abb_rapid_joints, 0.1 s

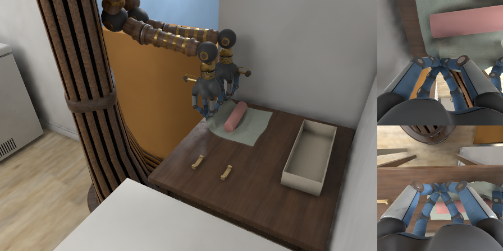R joints 75 -38 -37 112 -21 -81 -37, 357 -247 882, 0 0 -100, 100 -5 0, 7, tips 0 -13 177, 13 0 176, 0 13 176, -13 0 176. L joints -81 17 51 76 -13 -88 119, 482 -135 882, 0 0 -100, -6 -100 0, 6, tips 0 13 177, 13 -1 177, -1 -12 176, -11 -2 176. Torso joints 665. Base. Camera -15 -1296 1611, 21 79 -58, 96 -28 -4
T_ROB_R: MoveAbsJ [74.6,-37.5,-36.7,112.1,-21.4,-80.8,-37.4], vmax, fine, tool0;
T_ROB_R: g_MoveTo 6.9;
T_ROB_R: Set_thumb [0.0,-13.5,176.8];
T_ROB_R: Set_index [13.0,-0.4,176.0];
T_ROB_R: Set_middle [0.0,13.0,176.2];
T_ROB_R: Set_ring [-13.1,-0.5,176.3];
T_ROB_L: MoveAbsJ [-81.0,17.3,51.0,76.4,-13.3,-87.5,118.6], vmax, fine, tool0;
T_ROB_L: g_MoveTo 5.8;
T_ROB_L: Set_thumb [0.0,13.3,177.1];
T_ROB_L: Set_index [12.8,-0.7,177.1];
T_ROB_L: Set_middle [-0.8,-12.0,176.1];
T_ROB_L: Set_ring [-11.4,-1.9,176.1];
Set_torso [664.6];
Set_base [0.0,0.0,0.0];

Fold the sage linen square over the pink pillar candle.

T_ROB_R: MoveAbsJ [76.8,-34.1,-39.5,111.9,-20.7,-84.4,-37.4], vmax, fine, tool0;
T_ROB_R: g_MoveTo 0.0;
T_ROB_R: Set_thumb [0.0,-7.3,173.4];
T_ROB_R: Set_index [3.6,-0.4,170.3];
T_ROB_R: Set_middle [-0.4,3.7,170.2];
T_ROB_R: Set_ring [-3.3,-0.3,171.0];
T_ROB_L: MoveAbsJ [-73.4,20.3,43.0,72.5,-13.7,-87.6,119.6], vmax, fine, tool0;
T_ROB_L: g_MoveTo 0.0;
T_ROB_L: Set_thumb [0.0,6.7,173.6];
T_ROB_L: Set_index [1.0,0.5,170.5];
T_ROB_L: Set_middle [0.2,-1.8,170.1];
T_ROB_L: Set_ring [-1.6,0.0,170.3];
Set_base [0.1,-0.1,0.0];
